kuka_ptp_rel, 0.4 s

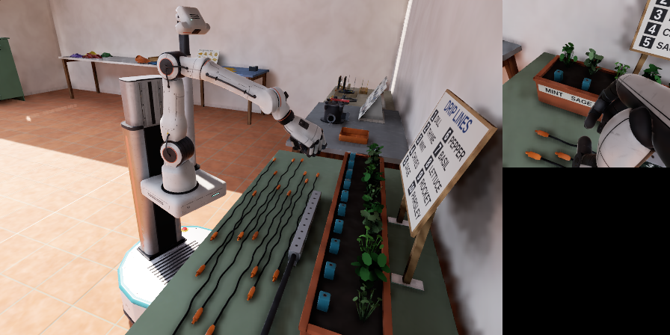R joints -23 -4 113 21 42 -20, 521 325 960, -16 39 -91, 94 35 -1, 5, tips 24 48 154, 26 86 156, 9 62 106, -14 57 94, -30 56 84. Torso joints 336. Base. Camera 1108 -687 1420, -60 68 -43, 74 67 3

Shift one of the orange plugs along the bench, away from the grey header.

PTP_REL {A1 -0.01, A2 -0.06, A3 -0.24, A4 -0.30, A5 0.30, A6 0.19}
GRIP(4.3)
SET_torso({t1 -23.2})
